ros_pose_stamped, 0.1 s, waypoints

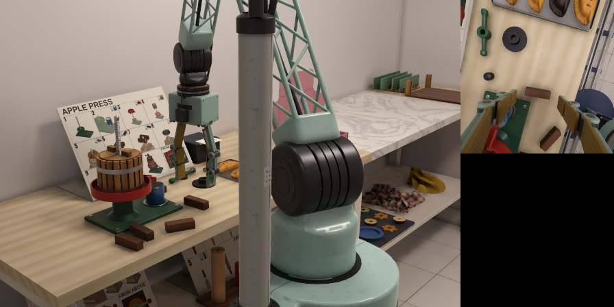R 603 -171 96, -1 1 -100, -98 -20 0, 100. Base. Camera -640 832 683, 70 -64 -31, -68 -73 -1
pose: {position: {x: 0.6025, y: -0.1714, z: 0.0962}, orientation: {x: -0.775, y: 0.631, z: 0.006, w: 0.002}}
gripper: {position: 0.1004}
base: {forward: 0.0000, left: 0.0000, turn_left: 0.000}

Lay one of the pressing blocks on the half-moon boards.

pose: {position: {x: 0.6014, y: -0.1740, z: 0.0773}, orientation: {x: -0.763, y: 0.646, z: 0.001, w: 0.002}}
base: {forward: 0.0000, left: 0.0003, turn_left: 0.000}
